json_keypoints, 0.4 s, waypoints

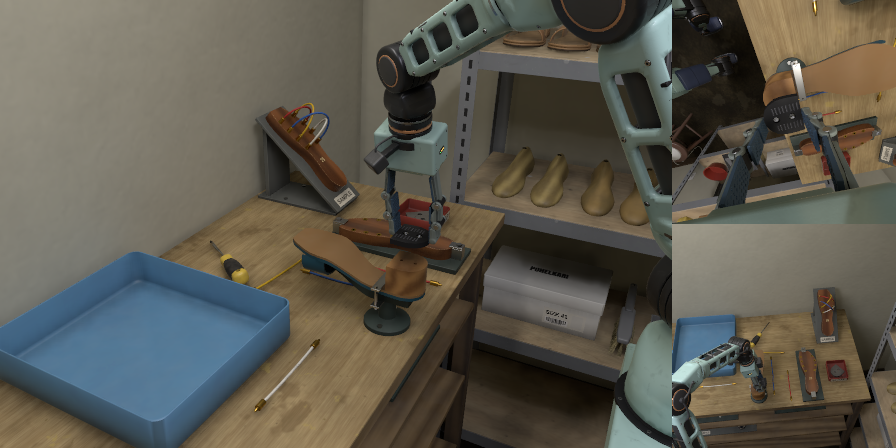R 443 -185 196, -1 -21 -98, 100 0 -1, 56. Base. Camera 127 677 657, 42 -79 -45, -88 -47 0
{"arm": {"points": [444.3, -158.8, 313.0, 405.3, -184.6, 196.1, 481.5, -184.5, 195.5]}, "base": [0.0, 0.0, 0.000]}

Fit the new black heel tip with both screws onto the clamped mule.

{"arm": {"points": [443.3, -149.1, 290.9, 407.1, -175.5, 174.0, 478.9, -173.8, 173.4]}}
